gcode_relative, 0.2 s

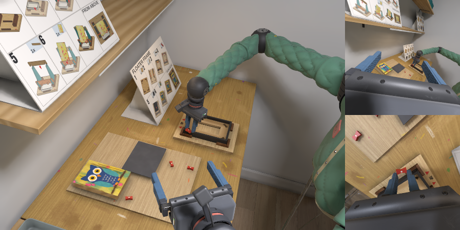R 663 -180 97, 1 1 -100, 91 -42 1, 25. L 568 484 508, 56 -83 -7, -82 -56 6, 110. Base. Camera 504 957 1008, 17 -78 -60, -95 -28 10

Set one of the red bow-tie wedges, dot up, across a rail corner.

T1 G91 G1 X-2.3 Y-42.0 Z-3.4 A-0.3 B0.5 C-12.0 S0.0
